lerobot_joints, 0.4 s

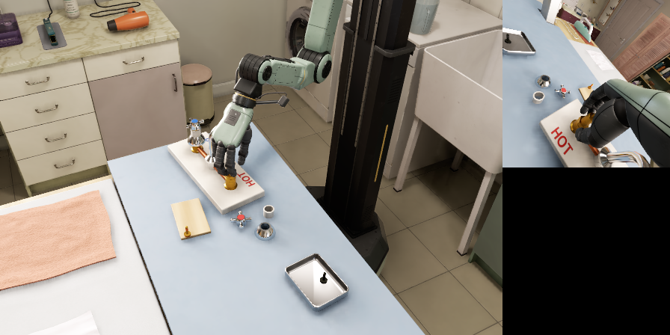R joints -26 10 108 1 -81 -2, 563 266 97, 0 0 -100, 88 47 0, 34, tips 20 31 149, 31 82 150, 9 87 151, -13 49 80. Torso joints 798. Base. Camera 1004 1189 957, -36 -67 -65, -88 47 0
{"j1.pos": -26.3, "j2.pos": 10.0, "j3.pos": 108.5, "j4.pos": 1.0, "j5.pos": -81.3, "j6.pos": -1.5, "grip.pos": 30, "thumb_x.pos": 19.7, "thumb_y.pos": 31.2, "thumb_z.pos": 148.9, "index_x.pos": 30.5, "index_y.pos": 81.7, "index_z.pos": 150.2, "middle_x.pos": 8.7, "middle_y.pos": 87.3, "middle_z.pos": 151.1, "ring_x.pos": -13.4, "ring_y.pos": 48.6, "ring_z.pos": 79.8, "t1.pos": 797.9, "forward.pos": 0.0, "left.pos": 0.0, "turn_left.pos": 0.0}

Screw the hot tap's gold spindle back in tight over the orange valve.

{"j1.pos": -22.6, "j2.pos": 13.1, "j3.pos": 104.1, "j4.pos": 9.6, "j5.pos": -81.5, "j6.pos": -14.3, "grip.pos": 27, "thumb_x.pos": 19.4, "thumb_y.pos": 31.0, "thumb_z.pos": 148.9, "index_x.pos": 30.5, "index_y.pos": 81.6, "index_z.pos": 150.3, "middle_x.pos": 7.6, "middle_y.pos": 79.4, "middle_z.pos": 148.9, "ring_x.pos": -13.4, "ring_y.pos": 48.6, "ring_z.pos": 79.9, "t1.pos": 797.9, "forward.pos": 0.1, "left.pos": 0.0, "turn_left.pos": 0.0}
